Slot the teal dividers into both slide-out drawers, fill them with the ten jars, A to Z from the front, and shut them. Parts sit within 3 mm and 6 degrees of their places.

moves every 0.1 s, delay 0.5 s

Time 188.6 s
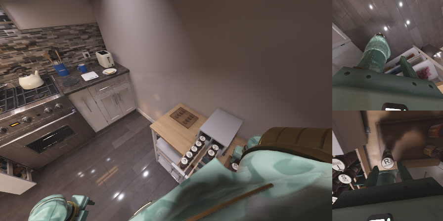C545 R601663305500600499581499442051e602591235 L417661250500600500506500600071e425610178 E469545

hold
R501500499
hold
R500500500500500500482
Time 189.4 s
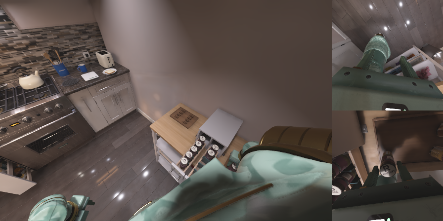C545 R601672305500600500581500442051e599594236 L417661250500600500506500600071e425610178 E469545

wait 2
R500489500
R500476500
R497463500
R493456500e512486495
R482458500500499500500
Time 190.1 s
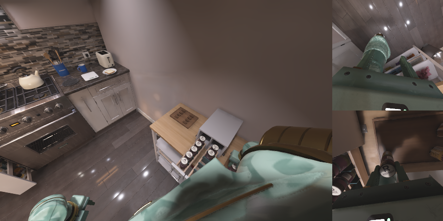C545 R601672305500600500581500442040e599594236 L417661250500600500506500600071e425610178 E469545

R469466499500497500500
R459479498500496500500
R453490498499496500500
R451496502500496500500e495514516
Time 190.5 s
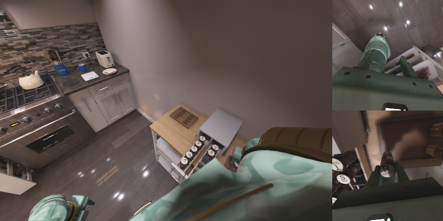C545 R599657305500600500581500442040e604589233 L417661250500600500506500600071e425610178 E469545

R453499507500496500500e491518522
R458500515500497501500
R465501522500497501500
R477501521
